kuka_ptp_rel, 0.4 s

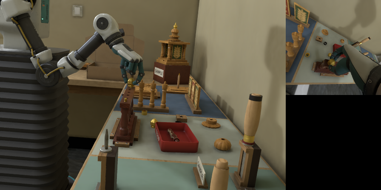R joints 23 -2 115 -12 -100 12, 498 -252 936, 1 1 -100, 95 -30 0, 20, tips 14 30 124, 24 65 126, 7 65 125, -10 43 56, -22 42 51. Torso joints 336. Base. Camera 568 -1233 1117, -2 97 -23, 100 4 7

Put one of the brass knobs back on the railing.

PTP_REL {A1 1.89, A2 -5.59, A3 -5.73, A4 -15.94, A5 0.13, A6 13.33}
GRIP(22.2)
SET_thumb({thumb_x -2.1, thumb_y -16.2, thumb_z 3.9})
SET_index({index_x 1.6, index_y 10.5, index_z 2.1})
SET_middle({middle_x -0.1, middle_y 8.6, middle_z 2.5})
